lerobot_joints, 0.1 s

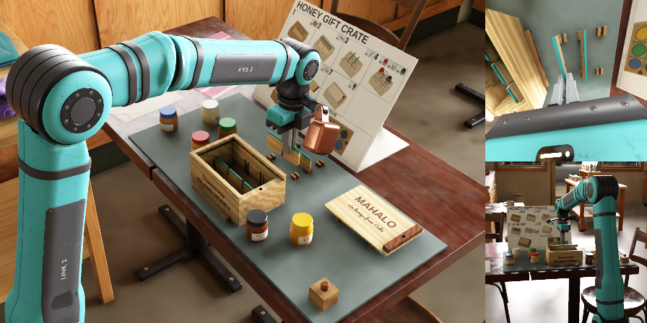R joints 11 9 102 0 69 94, 717 -130 88, 0 0 -100, 96 -27 0, 3. Camera -256 -649 934, 65 43 -63, 56 -83 1
{"j1.pos": 11.2, "j2.pos": 9.2, "j3.pos": 101.9, "j4.pos": 0.0, "j5.pos": 69.0, "j6.pos": 94.3, "grip.pos": 3}

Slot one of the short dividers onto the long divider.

{"j1.pos": 11.1, "j2.pos": 7.6, "j3.pos": 100.6, "j4.pos": -0.1, "j5.pos": 71.9, "j6.pos": 82.8, "grip.pos": 0}
